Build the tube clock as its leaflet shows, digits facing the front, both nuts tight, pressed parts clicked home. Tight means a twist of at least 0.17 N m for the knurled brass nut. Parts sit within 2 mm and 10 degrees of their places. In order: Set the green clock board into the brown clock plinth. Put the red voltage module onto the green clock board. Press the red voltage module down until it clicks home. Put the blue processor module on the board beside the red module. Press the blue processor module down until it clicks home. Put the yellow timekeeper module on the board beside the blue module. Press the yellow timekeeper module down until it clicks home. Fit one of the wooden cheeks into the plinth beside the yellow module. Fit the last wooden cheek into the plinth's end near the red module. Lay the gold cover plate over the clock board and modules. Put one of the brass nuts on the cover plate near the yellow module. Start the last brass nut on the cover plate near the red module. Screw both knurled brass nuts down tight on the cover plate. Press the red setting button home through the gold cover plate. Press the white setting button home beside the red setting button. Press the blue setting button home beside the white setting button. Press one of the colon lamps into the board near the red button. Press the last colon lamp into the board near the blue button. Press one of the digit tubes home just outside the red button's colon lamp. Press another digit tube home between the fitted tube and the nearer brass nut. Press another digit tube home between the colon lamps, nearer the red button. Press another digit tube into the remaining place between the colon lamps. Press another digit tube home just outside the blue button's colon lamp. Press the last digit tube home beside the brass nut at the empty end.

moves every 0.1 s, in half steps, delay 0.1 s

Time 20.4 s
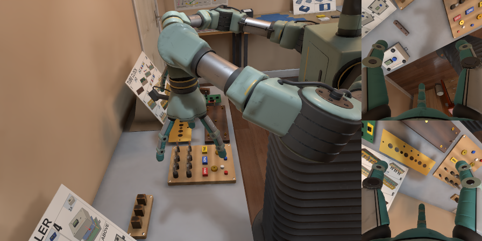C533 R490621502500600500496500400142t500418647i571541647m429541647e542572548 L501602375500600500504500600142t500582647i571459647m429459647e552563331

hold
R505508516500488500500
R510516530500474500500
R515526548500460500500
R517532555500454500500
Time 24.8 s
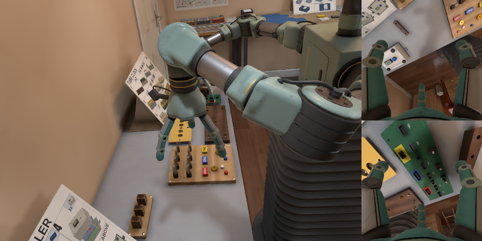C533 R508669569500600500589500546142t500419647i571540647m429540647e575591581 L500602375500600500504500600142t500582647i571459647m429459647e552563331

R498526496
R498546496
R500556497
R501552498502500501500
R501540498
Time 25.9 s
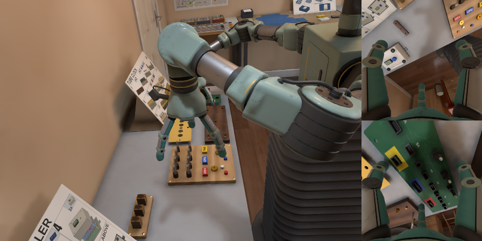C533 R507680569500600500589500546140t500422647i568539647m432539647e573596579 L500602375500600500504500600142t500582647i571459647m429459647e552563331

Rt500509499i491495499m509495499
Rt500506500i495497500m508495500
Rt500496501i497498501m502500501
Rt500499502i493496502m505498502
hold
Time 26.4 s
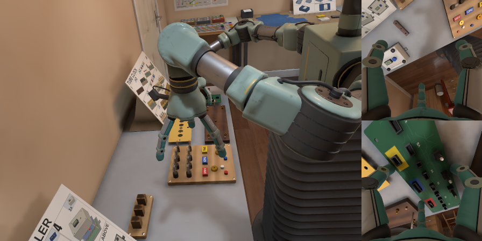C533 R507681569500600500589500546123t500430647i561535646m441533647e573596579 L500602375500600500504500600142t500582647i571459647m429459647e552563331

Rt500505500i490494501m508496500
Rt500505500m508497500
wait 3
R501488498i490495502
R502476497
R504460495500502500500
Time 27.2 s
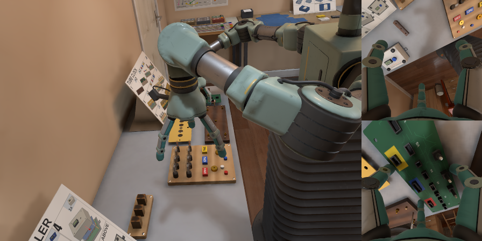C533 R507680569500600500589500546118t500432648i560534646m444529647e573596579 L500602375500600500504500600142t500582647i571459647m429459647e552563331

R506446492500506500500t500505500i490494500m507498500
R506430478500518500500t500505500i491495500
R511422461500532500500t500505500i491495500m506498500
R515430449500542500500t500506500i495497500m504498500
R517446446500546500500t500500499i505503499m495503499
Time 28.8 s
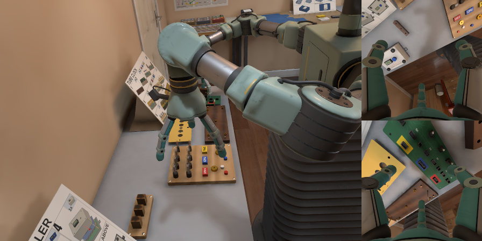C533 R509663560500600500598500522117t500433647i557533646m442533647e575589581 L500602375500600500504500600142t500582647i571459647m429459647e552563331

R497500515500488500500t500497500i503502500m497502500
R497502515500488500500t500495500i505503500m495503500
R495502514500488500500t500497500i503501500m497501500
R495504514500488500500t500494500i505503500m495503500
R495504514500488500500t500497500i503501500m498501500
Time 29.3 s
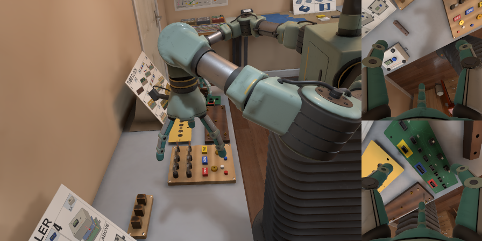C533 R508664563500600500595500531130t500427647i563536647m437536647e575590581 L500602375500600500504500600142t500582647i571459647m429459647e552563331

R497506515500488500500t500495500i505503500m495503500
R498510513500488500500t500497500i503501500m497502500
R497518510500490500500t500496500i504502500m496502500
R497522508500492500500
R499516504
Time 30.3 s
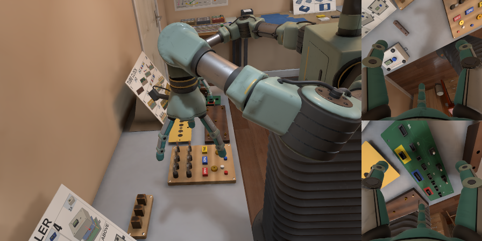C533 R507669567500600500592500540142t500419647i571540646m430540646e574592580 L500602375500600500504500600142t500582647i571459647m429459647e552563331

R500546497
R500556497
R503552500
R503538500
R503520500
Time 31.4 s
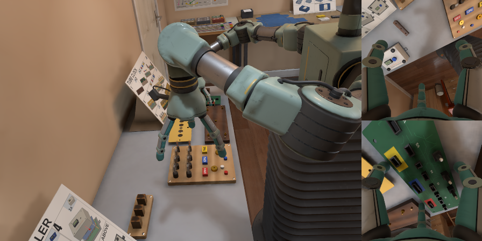C533 R506681567500600500592500539129t500428647i563536647m437536647e572597578 L500602375500600500504500600142t500582647i571459647m429459647e552563331

Rt500506500i501501500m501500500
Rt500496500i496498501m502499500
Rt500498501i489494502m507497501
Rt500500501i487492502m509496501
Ri490494502m509496502
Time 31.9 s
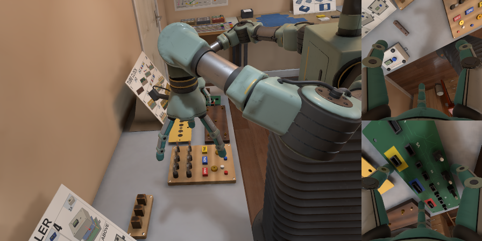C533 R506681567500600500592500539122t500429647i560534647m441532647e572597578 L500602375500600500504500600142t500582647i571459647m429459647e552563331

Rt500503501
hold
hold
R501488498
R501478498
R502462497
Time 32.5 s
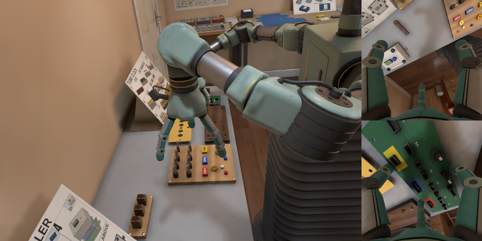C533 R506680567500600500592500539120t500430648i561534647m443529648e572597579 L500602375500600500504500600142t500582647i571459647m429459647e552563331

R503448492500504503500
R508432479502516501500
R513422465500528500500
R517428453500538500500
R519442447500544500500
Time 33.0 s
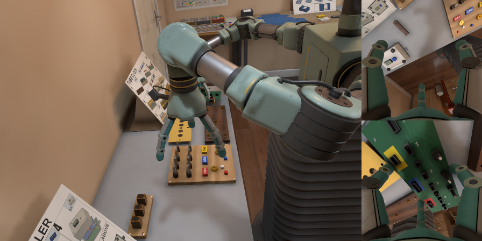C533 R507669563500600500595500530119t500430648i561534647m444529648e574591580 L500602375500600500504500600142t500582647i571459647m429459647e552563331

R518460444500546500500
R518472444500548500500
R518480444500548500500
R520484442500548500500
R520490442498546499500
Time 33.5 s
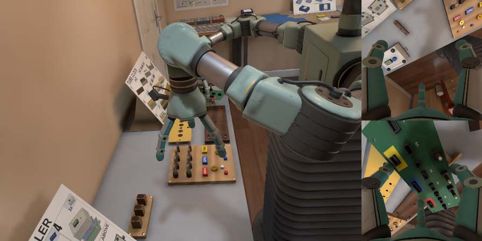C533 R511662551499600500600501494119t500430648i561534647m444529648e574590580 L500603375500600500504500600142t500582647i571459647m429459647e552563331

R520492442498546499500
R520496442498546499500
R520498442500548500500
R518500444500548500500e479504488
R518500444500548500500
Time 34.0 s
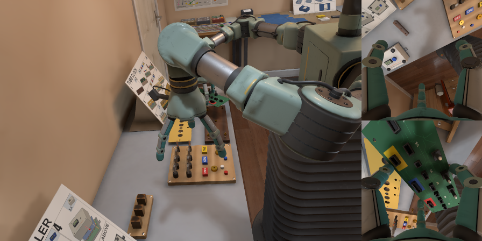C533 R514661540500600500593500464119t500430648i561534647m444529648e572592579 L500603375500600500504500600142t500582647i571459647m429459647e552563331

R518502444500548500500
R518504441500548500500
R520508442500548500500
R520512442498548499500
R518514444498548499500
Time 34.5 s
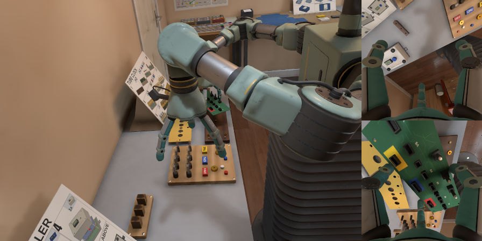C533 R517663528500600500576500435119t500430648i561534647m444529648e567594576 L500603375500600500504500600142t500582647i571459647m429459647e552563331

R518520444498548499500
R518532444500546500500
R518544449500542500500
R514550461500532500500
R510546475499522502500
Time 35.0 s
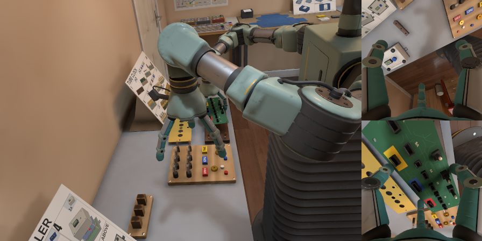C533 R520669517500600500551500414119t500430648i561534647m444529648e563601572 L500603375500600500504500600142t500582647i571459647m429459647e552563331

R505530489
hold
R503502500500500500500
hold
hold
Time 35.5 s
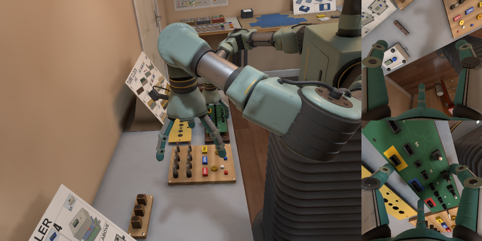C533 R521675515500600500545500411119t500430648i561534647m444529648e562604571 L500603375500600500504500600142t500582647i571459647m429459647e552563331

hold
hold
R502498501
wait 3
R500498500500500503500
hold
hold
R503502500
R503506500
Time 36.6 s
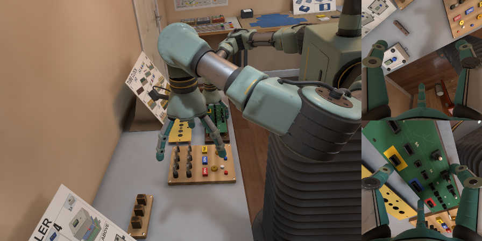C533 R521675515499600500545500411119t500430648i561534647m444529648e562604571 L500603375500600500504500600142t500582647i571459647m429459647e552563331

R503508500
R503510500
R503510500
R503510500
R502508501
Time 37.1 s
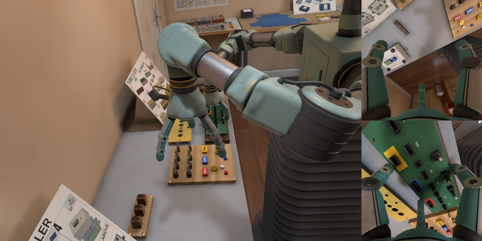C533 R521677515499600500545500411119t500430648i560534647m444529648e562605571 L500603375500600500504500600142t500582647i571459647m429459647e552563331

hold
R502502501
hold
hold
L511506495500486500500
R502500501 L521514488500472500500
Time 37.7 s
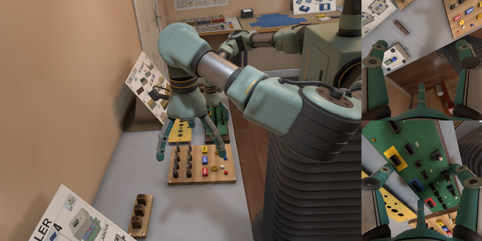C533 R521678515498600499545500411119t500430648i561534647m444529648e563606571 L500603375500600500504500600142t500582647i571459647m429459647e552563331

Rt500501500i493497501m502502500 L530522482500460500500
R502498501t500498499i499500501m497505500 L534524477500454500500
R503490500t500496499i503502500m493507499 L535524479500452500500
R501480498t500497499m494507499 L537526480500452500500
R501460496i502502499m495505498 L537526480500452500500
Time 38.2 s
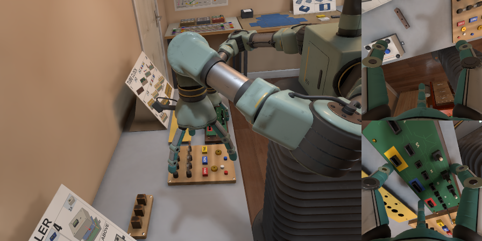C533 R521677515499600500545500411128t500427647i563536647m438535647e563605571 L507608371500600500472500596142t500582647i571459647m429459647e556569325

R500444490t500502500i499500500m500501500 L537526480500452500500
R499434474i498499500m502499500 L535526479500452500500
R496436458t500505500i496498500m504497500 L535526479500452500500
R492452443t500503500i496498501m503498501 L535526479500452500500
R491470437t500506501i493496502m506496502 L535528479500452500500
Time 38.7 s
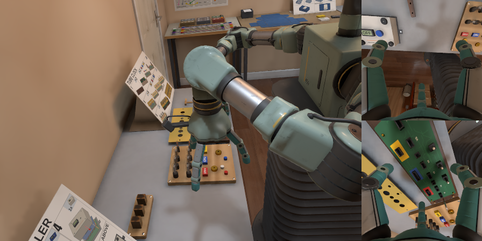C533 R520667510499600500545500411123t500431647i560535647m440535647e558600568 L513613367500600500443500582142t500582647i571459647m429459647e562575319

R491486434t500502500i496498500m504498500 L535530479500454500500
R493496435m502499499 L535534479500454500500
R493500435t500501499i499499499m501499499e454502447 L536538481500454500500
R493502435t500503499i497498499m503498499 L536546481500454500500
R491500434500500500500t500504500 L535560483500454500500
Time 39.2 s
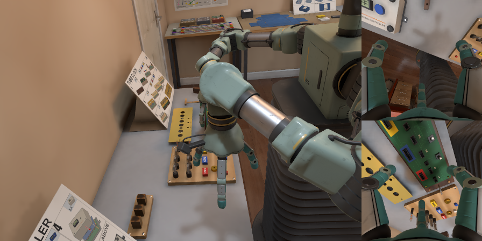C533 R518665497499600500545500411113t500434647i555532647m444532647e549600559 L520621362500600500419500559142t500582647i571459647m429459647e568581313

R491500434t500504500i496498500m504498500 L532572484500458500500
R493500435t500504500i495497500m505497500 L524572488500470500500
R491502437t500507500i495497500 L515558493500482500500
R491502437t500508500i496497500m504497500 L508536499
R491502437i495497500m505497500
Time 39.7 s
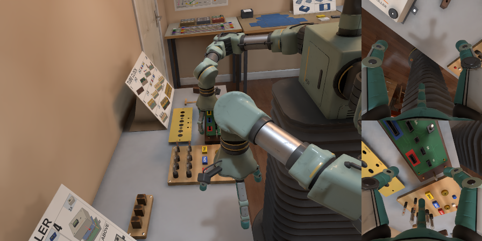C533 R515665483499600500545501411098t500443647i548528646m451528646e541601547 L524635359500600500408500538142t500582647i571459647m429459647e574589310

R491500437t500506500i495497500
R493500435i495498500m505498500
R493500435t500505500i496498500m505498500
R493502435t500504500i496497500m504498500
R491502437t500505500i496497500m504497500
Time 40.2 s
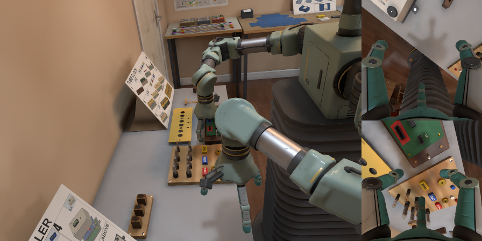C533 R513666469499600500545501411082t500451647i542524646m457525646e535603535 L525636359500600500407500538142t500582647i571459647m429459647e574589310

R491502437500498500500t500505500i496497500m504497500
R491500437t500505500i496498500m504497500
R493500435t500505500i496498500m504498500
R493500435t500505500i496498500m504498500
R493500435t500505500i496498500m504498500
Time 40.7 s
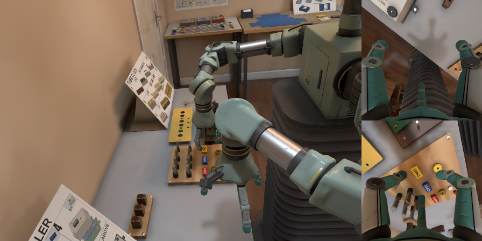C533 R510667454500600500546501411067t500460647i536521647m463521647e531603522 L525636359500600500407500538142t500582647i571459647m429459647e574589310

R491502437t500505500i496498500m504498500
R491502437t500505500i496498500m504498500
R491502437t500505500i496498500m504498500
R491502437t500505500i496498500m504497500
R491504437t500505500i496498500m504497500
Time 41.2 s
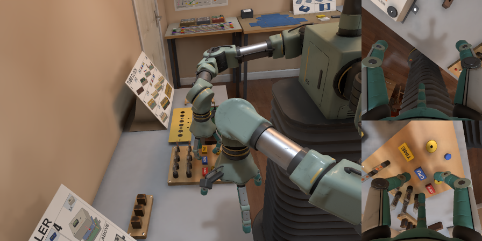C533 R508668441500600500546501411053t500468647i530518647m469518647e529604508 L525636359500600500407500538142t500582647i571459647m429459647e574589310

R493508438t500504500i496498500m504498500
R493516448t500503500i496497500m504498500
R497522460t500501500i499499500m502499500
R498518479t500504499i496497499m505497499
Rt500501500i498499500m502499500
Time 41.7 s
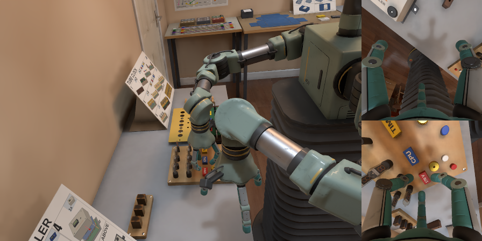C533 R506671431500600501546501411043t500472646i526515646m474515647e529606497 L525636359500600500407500538142t500582647i571459647m429459647e574589310

Rt500502499i496498499m503498499
R502498501t500498500i500500501m500500501
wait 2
Rt500500501
hold
L503494502
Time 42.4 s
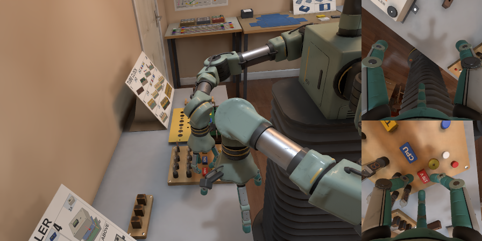C533 R506672430499600500546501411040t500472647i524514647m476514647e529607497 L525636359500600500407500538142t500582647i571459647m429459647e574589310

hold
hold
hold
hold
R502512501
R502528501498500499500
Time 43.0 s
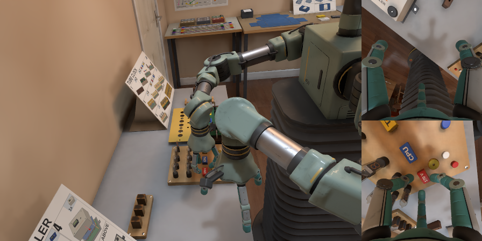C533 R506672430499600500546501411040t500472647i524514647m476514647e529607497 L525636359500600500407500538142t500582647i571459647m429459647e574589310

R503536502
R503532502
R503520502500500500500
hold
hold
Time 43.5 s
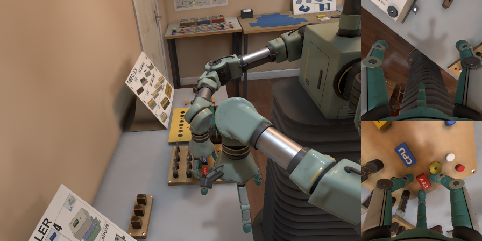C533 R506678430500600500546500411040t500472647i524514647m476514647e530611496 L525636359500600500407500538142t500582647i571459647m429459647e574589310

Rt500505500i495497500m505497500
Rt500506500
Rt500506500i495497500m506497500
Rt500502499i497498499m504498499
Rt500505498i493496497m507496497
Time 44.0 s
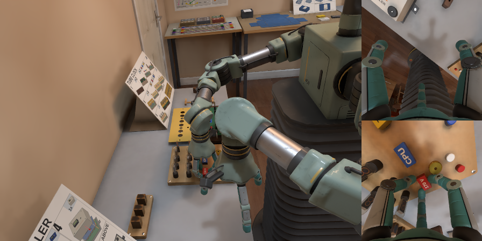C533 R506678430500600500546500411029t500478647i520511647m481511647e530611496 L525636359500600500407500538142t500582647i571459647m429459647e574589310

Rt500506497i491495496m508496496
Rt500506498i491495496
Rm505498498
Ri492494496m504500499
hold
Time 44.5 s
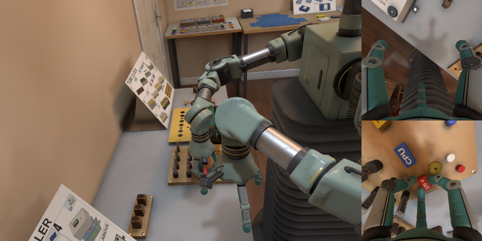C533 R506678430500600500546500411023t500481646i519512647m484507645e530611496 L525636359500600500407500538142t500582647i571459647m429459647e574589310

Ri493493496m503502499
hold
hold
R500486503
R502472504
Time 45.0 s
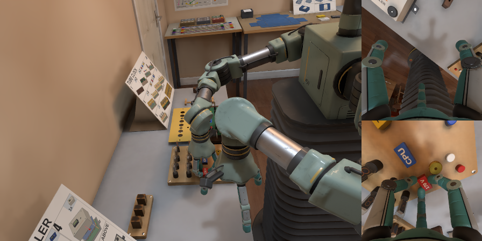C533 R506678430500600500546500411024t500481646i519512646m484508645e530611496 L525636359500600500407500538142t500582647i571459647m429459647e574589310

R503464507i493492496m503502500
R504464518
R508466547
R512466583
R515470615
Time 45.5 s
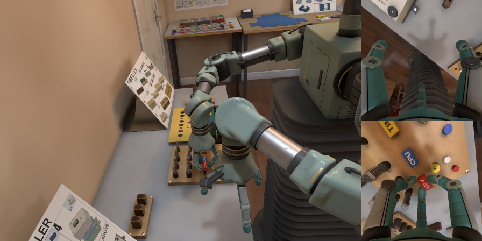C533 R506671436500600500546500411024t500481646i519511647m485508645e529606503 L525636359500600500407500538142t500582647i571459647m429459647e574589310

R519474630
R519478637
R520480639
R520482639
R520482639
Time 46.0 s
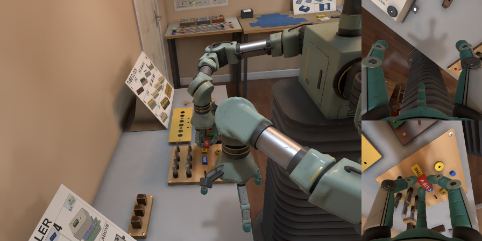C533 R510667463500600500546500411024t500481646i520511647m485508645e533603530 L525636359500600500407500538142t500582647i571459647m429459647e574589310

R519482640i492492496m502503500
R518484639501502498500
R518496635
R518510622
R514526589
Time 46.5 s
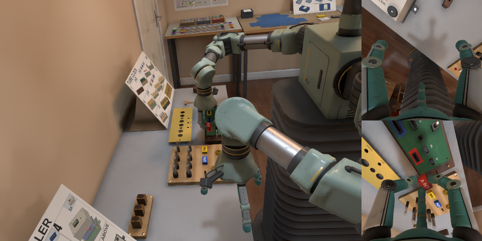C533 R514666491500600500545500411024t500481646i520511647m485509645e546600554 L525636359500600500407500538142t500582647i571459647m429459647e574589310

R510534554
R505528524
R503516507
hold
hold
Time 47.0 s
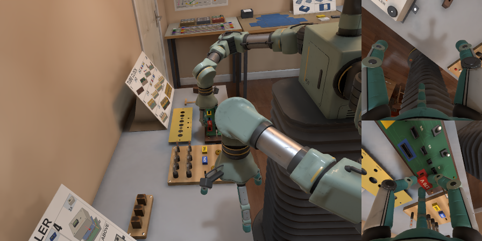C533 R515671498501600500545500411024t500481646i520511647m485509645e550603559 L525636359500600500407500538142t500582647i571459647m429459647e574589310

hold
hold
R500498503500506500500
R500500503500512500500
hold
hold
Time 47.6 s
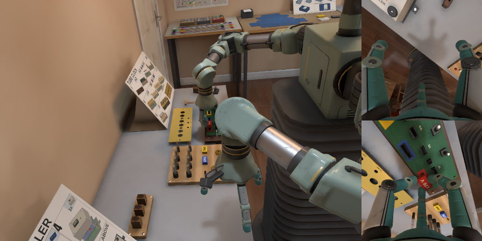C533 R515671498501600500541500409024t500481646i520511647m485509645e550603559 L525636359500600500407500538142t500582647i571459647m429459647e574589310

R503502502
R503508502
R502512501
R502512501
R502508501m501501500
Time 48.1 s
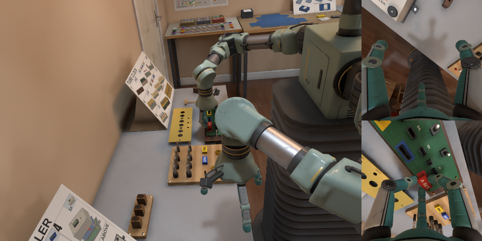C533 R515673498501600500540500408024t500481646i520511647m485509645e550604559 L525636359500600500407500538142t500582647i571459647m429459647e574589310

R502506501
R502504501
hold
hold
Rt501508497i485489492m506500498
R502500501i487490494m507499498
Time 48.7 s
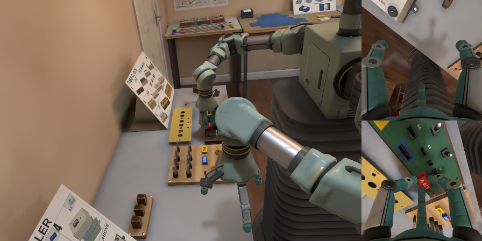C533 R515674498501600500540500408023t500481646i520511646m485508645e550605559 L525636359500600500407500538142t500582647i571459647m429459647e574589310

Rt500502499i496497498m502500499
Rt500499500i501500500m498501500
Rt500497500i502501500m497502500
Rt500496500i503501500m496503500
Ri502501500
Rt500498500m497502501
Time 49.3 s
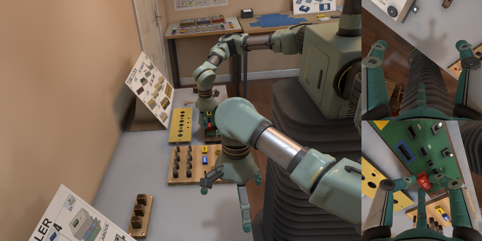C533 R515674498501600500540500408032t500476646i523512647m481511645e550605558 L525636359500600500407500538142t500582647i571459647m429459647e574589310

Rt500498500m497502501
R504496501m497502501
R504488501t500498501i499500500
R504480501
R504474501499502502500
R507476500
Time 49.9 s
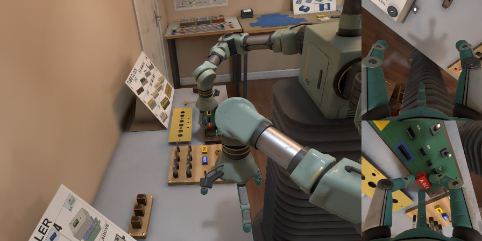C533 R515672498501600500540500408035t500474647i522513647m478513646e550604559 L525636359500600500407500538142t500582647i571459647m429459647e574589310

R507482500
R506490499
hold
hold
Rt500509500i493496500m506496501
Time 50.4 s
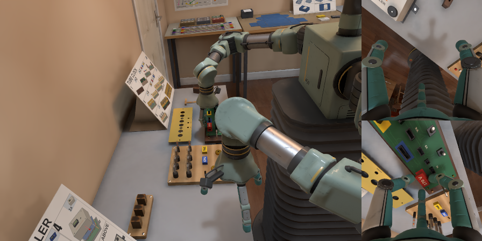C533 R516670498500600500539500408035t500474647i522512647m478513646e550603559 L525636359500600500407500538142t500582647i571459647m429459647e574589310

Rt500513500i490494500m509495501
Rt500513500i489494500m510494500
Rt500503499i497499499m503498499
Rt500506497i491495496m509495496
Rt500501499i498499499m502499499
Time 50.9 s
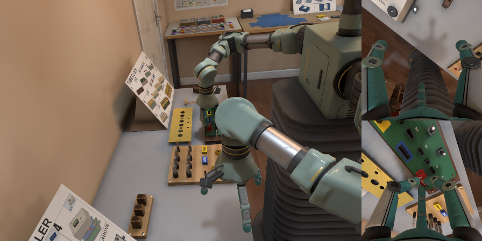C533 R516670498500600500539500408010t500487646i511507646m488507646e550603559 L525636359500600500407500538142t500582647i571459647m429459647e574589310

Rt500506498i493496497m506496497
Rt500509497i490494495m510494495
Rt500511495i487493492m513493492
Rt500497502i503502503m498502503
Rt500498501i501501501m499501501
Rt500497502i503501503m498501503
R502502501t500502499i498499499m502499499
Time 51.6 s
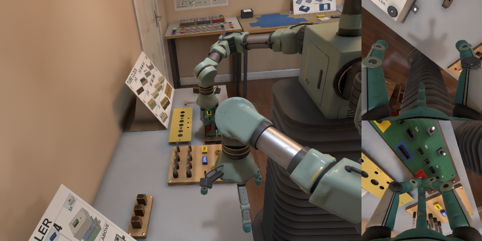C533 R516670498500600500539500408004t500490646i508505646m492505646e550603559 L525636359500600500407500538142t500582647i571459647m429459647e574589310

R502512501t500499501i501501501m499501501
R502520501
R503524502
R503532502i502501501
R503538502t500498501
R503542502i502501502m498501502
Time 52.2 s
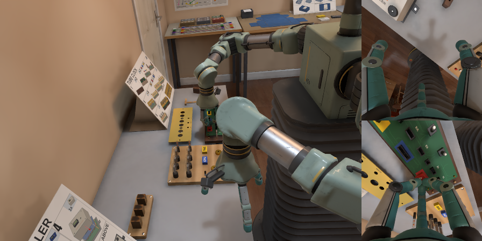C533 R516671498499600500539500408002t500491646i508505645m492505645e550604559 L525635359500600500407500538142t500582647i571459647m429459647e574589310

Rt500497502
Rt500501500i498499499m502498499
R503540502t500506497i492495495m508495495
Rt500511494i486492491m514492491
Rt500509496
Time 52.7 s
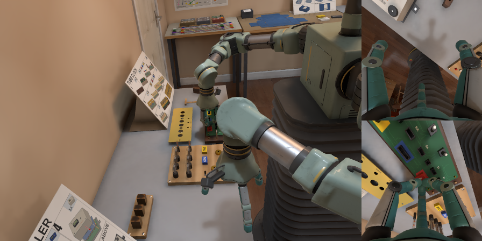C533 R516671498499600500539501408000t500493643i506504643m494504644e550604559 L525636359500600500407500538142t500582647i571459647m429459647e573589310

R506534499i488493494
R506524499i489493494m511493494
R506514499
R506506499
R506500499
R506494499t500505498i493496496m507496496
